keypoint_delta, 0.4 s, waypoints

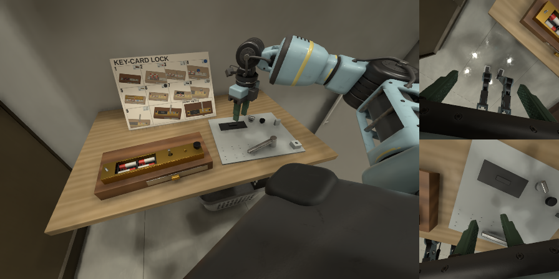R 116 325 482, 0 100 0, 69 0 73, 42. L -292 166 22, 0 100 0, 76 0 65, 110. Base. Head -40 43. Camera 449, 0 69 73, 100 0 0

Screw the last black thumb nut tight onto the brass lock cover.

R575519557534500484463500517 L500500500 B500500500 E500500
